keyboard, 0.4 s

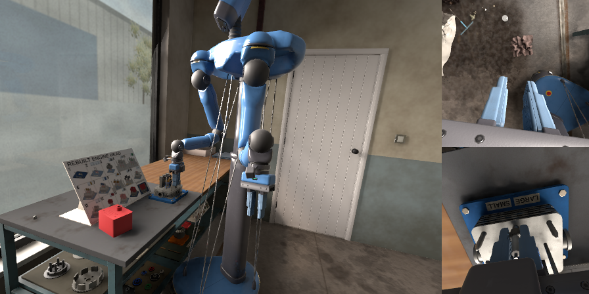R -232 440 1179, 0 100 1, -31 1 -95, 14. L 133 301 602, 1 98 -18, -80 11 59, 24. Base. Camera 527, 1 17 99, 100 -8 0

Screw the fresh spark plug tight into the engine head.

R> f4 x14
